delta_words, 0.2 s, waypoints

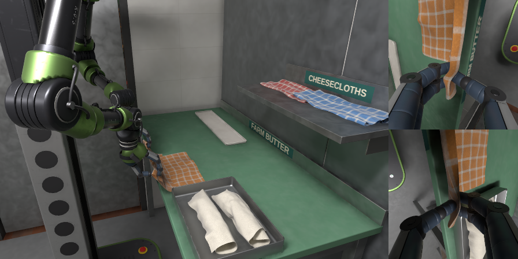R -145 514 821, 57 80 19, 76 -60 25, 0, tips 0 -3 142, 12 10 145, -12 9 145. L -217 514 1050, 57 80 19, -76 60 -25, 0, tips 0 3 142, 12 -8 146, -12 -8 145. Base. Camera 1393, 0 39 92, 100 1 0

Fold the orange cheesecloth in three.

R left 1 up 24 near 1 tipleft 1t500512494i500487494m500488495 L up 25 tipleft 1t500487493i500513493m500513494 B500500500
